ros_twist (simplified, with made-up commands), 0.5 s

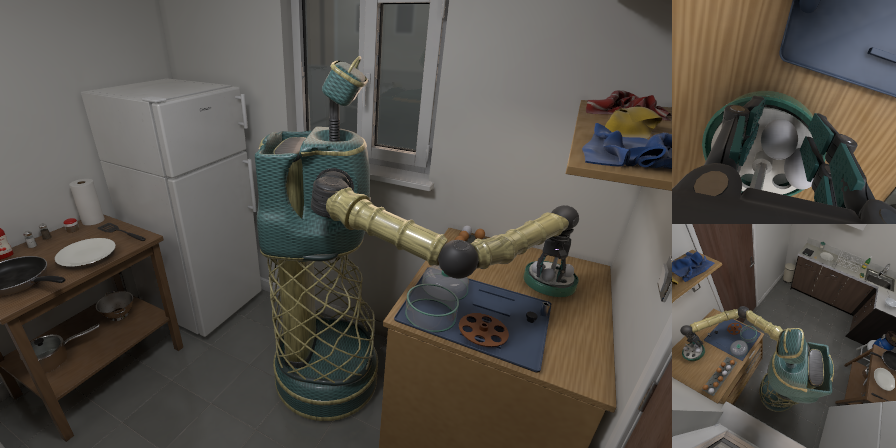R 899 -203 92, 2 1 -100, -94 35 -2, 54. Base. Camera 319 -1563 956, -15 87 -47, 99 17 0

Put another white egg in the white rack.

twist: {linear: {x: -0.100, y: 0.058, z: 0.127}, angular: {x: 0.01, y: -0.01, z: 0.96}}
gripper: {position: 0.054}
cmd_vel: {linear: {x: 0.000, y: 0.000}, angular: {z: 0.000}}
